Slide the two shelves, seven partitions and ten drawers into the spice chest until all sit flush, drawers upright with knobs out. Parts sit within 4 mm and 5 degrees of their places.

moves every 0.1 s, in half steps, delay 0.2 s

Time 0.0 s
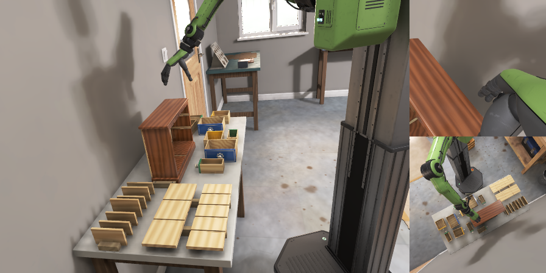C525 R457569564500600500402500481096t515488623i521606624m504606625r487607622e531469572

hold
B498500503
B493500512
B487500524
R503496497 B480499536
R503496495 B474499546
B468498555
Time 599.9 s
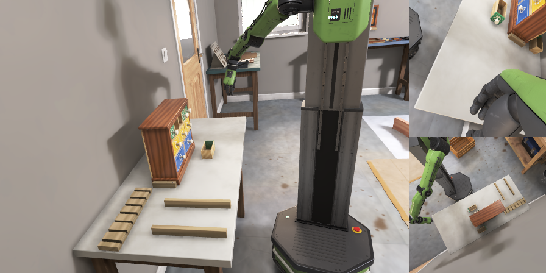C525 R525619670503591541453537420023t515528624i524566625m506566626r490540566e553536610

hold
hold
B501500501
B507500511
B518500528
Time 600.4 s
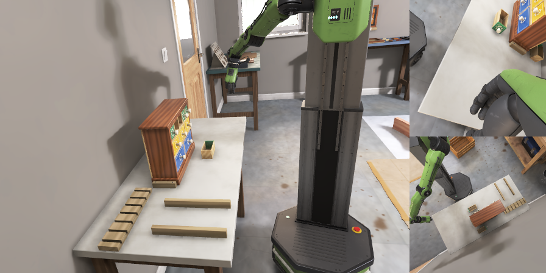C525 R527618669502593538457535417023t515528624i524566625m506566626r490540566e553536611

R497498493 B529501545
B536502557
R494496489 B538502560
B535502552
B527501539
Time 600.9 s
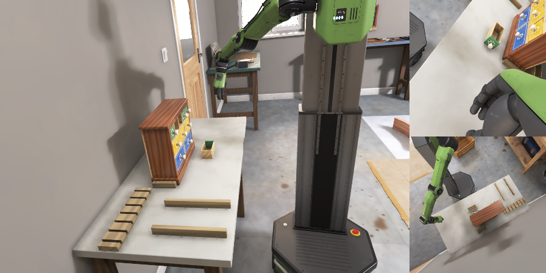C525 R504618641497593537469535412023t515528624i524566625m506566626r490540566e541536591

B514500521
R505502509
R505504509
R502502506
hold
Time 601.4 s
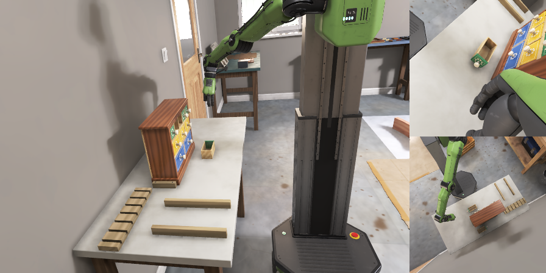C525 R492618620493592538478535409023t515528624i524566625m506566626r490540566e531536570

hold
hold
hold
hold
hold
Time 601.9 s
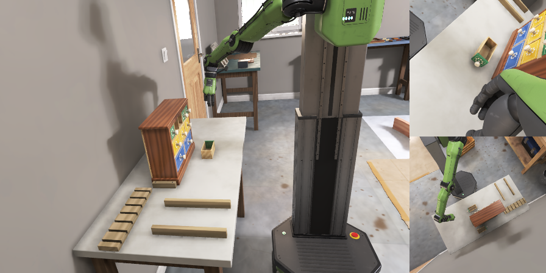C525 R492618620493592537477535409023t515528624i524566625m506566626r490540566e532536570

hold
R500504497
R500520500e500518500
R501536502e500538500
R500546503e500546500
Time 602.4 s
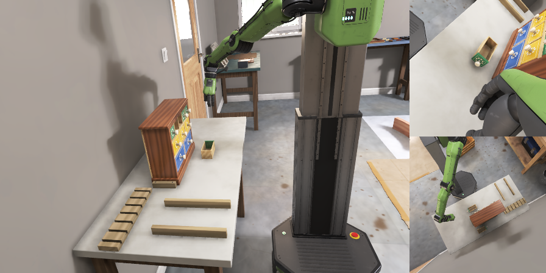C525 R492618620493592538477535409023t515528624i524566625m506566626r490540566e532536570

R498546501e500544500
R500540500e500544500
R500526500e500532500
hold
hold
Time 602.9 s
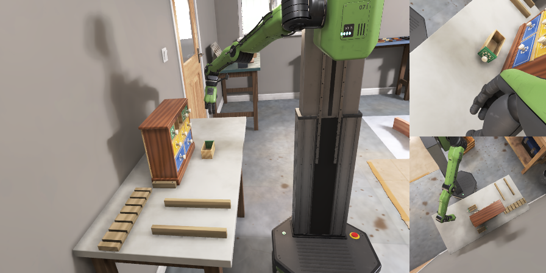C525 R492630621493593537478535409023t515528624i524566625m506566626r490540566e532547570

hold
hold
hold
R493502482496500498500
R488504463489498496500
R483506444484496493500
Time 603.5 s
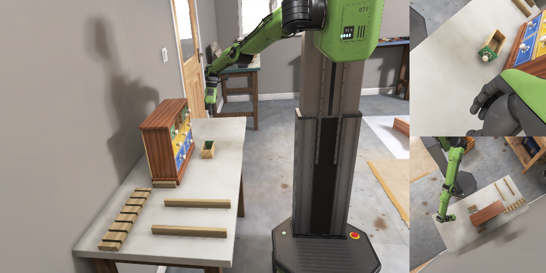C525 R492631621493593537478535409023t515528624i524566625m506566626r490540566e532549570

R481508431482496491500
R480508427480496491500
R483504424480496491500
R486502424480496488500
R487500423480494488500
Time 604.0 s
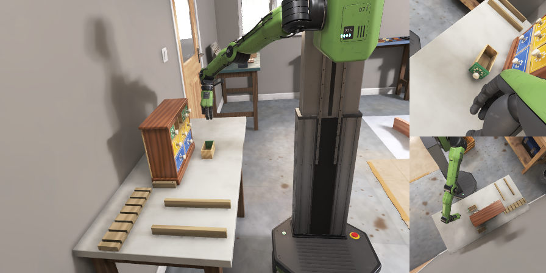C525 R488633605498597523482523404023t515528624i524566625m506566626r490540566e527547568

R490500423482494487500
R493498424482494487500
R495494427482494487500
R498492427482494487500
R500492433484494487500
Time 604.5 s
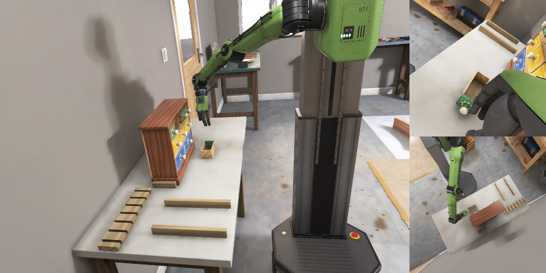C525 R484633584509599506489507401023t515528624i524566625m506566626r490540566e522545565

R501496440487494487500
R503512459495498494500
R504526476501502502500
R504530489504502505500
R502526496505502506500
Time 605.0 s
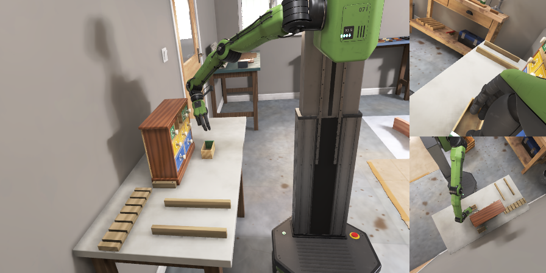C525 R484633567520598495494496400023t515528624i524566625m506566626r490540566e517543562

R500516500
hold
hold
hold
R503514500501502504500
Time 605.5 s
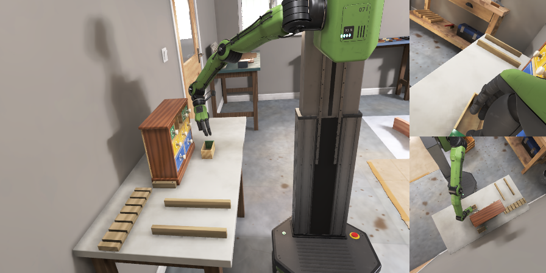C525 R485638566517599497492499400023t515528624i524566625m506566626r490540566e518544563

R504528499503504507500
R506536495505504509500
R505540496506504511500
R506540498506504511500
R504538499506506511500
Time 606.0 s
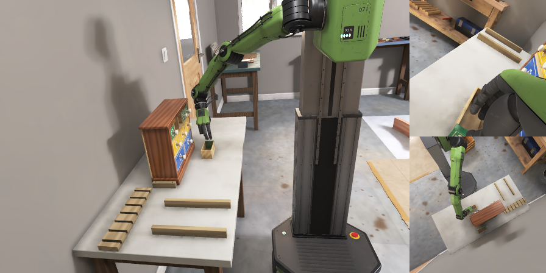C525 R485644566511599500490501401023t515528624i524566625m506566626r490540566e520546563

R503532500505506509500
R500524500503504507500
R500514500
hold
hold
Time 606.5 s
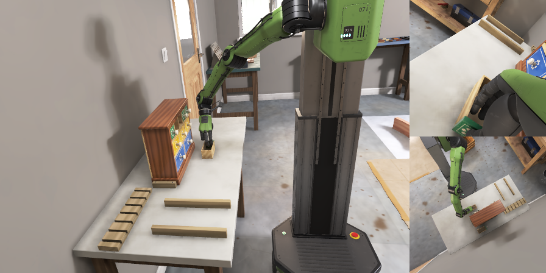C525 R486653565503600503486504401023t515528624i524566625m506566626r490540566e523550563

hold
Ri500495500m500494500
R502500499
Ri500495500m500494500
Ri500495500m500494500
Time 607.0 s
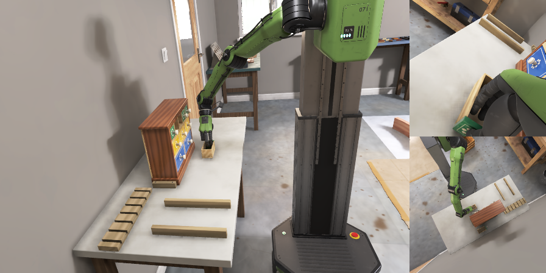C525 R486653566503600504486504401020t515529624i524564625m506563626r490540566e523550563

Ri500495500m500494500
Ri500495500m500494500
Ri500494500m500494500
Ri500494500
Rt500501500i500498499m500499499
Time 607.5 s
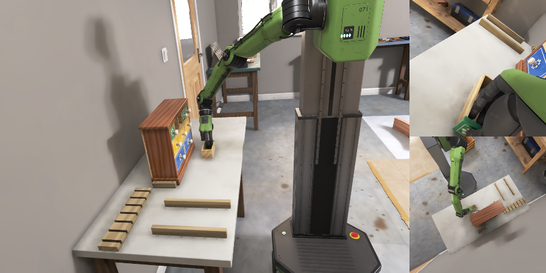C525 R486653565503600504486504401012t515529624i524556626m506554626r490540566e523550563

Rt501510498i499497498m499496497r500500499
Rt502518495i498494496m499493495r500500497
Rt503523492i498492496m499490494
Rt502520492i498492496r500500497
Rt502521492i498490496m499489494r500500497
